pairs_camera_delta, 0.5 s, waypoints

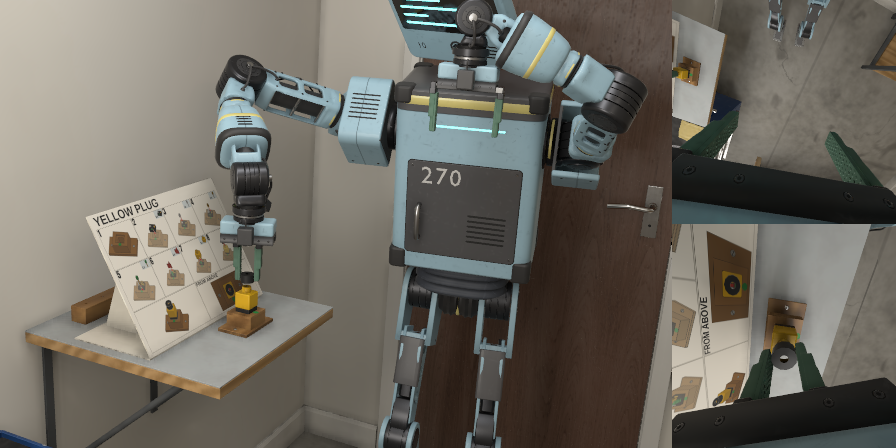R -187 106 1764, -5 96 28, 100 7 -6, 29. L 247 -186 1611, -5 96 27, 96 13 -27, 110. Base. Camera 714, 5 -96 -27

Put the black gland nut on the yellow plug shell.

R: position x=-1 y=+13 z=+4 rotation rx=+0.0 ry=+0.1 rz=+0.0 grip=-8 | L: position x=+0 y=+0 z=+0
